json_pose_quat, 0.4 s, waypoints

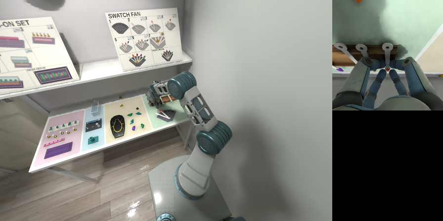R 723 43 28, 57 3 -82, 54 74 40, 18, tips 0 -18 157, 18 0 157, 0 19 157, -18 0 157. Base. Camera 13 140 726, 61 -19 -77, -30 -95 0
{"arm": {"position": [0.723, 0.043, 0.028], "rotation": [0.275, 0.341, 0.891, 0.122], "gripper": 0.018, "thumb": [0.000, -0.018, 0.157], "index": [0.018, 0.000, 0.157], "middle": [0.000, 0.019, 0.157], "ring": [-0.018, 0.000, 0.157]}, "base": [0.000, 0.000, 0.000]}

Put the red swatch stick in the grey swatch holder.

{"arm": {"position": [0.723, 0.043, 0.025], "rotation": [0.274, 0.341, 0.891, 0.121], "gripper": 0.005, "thumb": [0.000, -0.012, 0.154], "index": [0.008, 0.000, 0.152], "middle": [0.000, 0.009, 0.152], "ring": [-0.008, 0.000, 0.152]}}
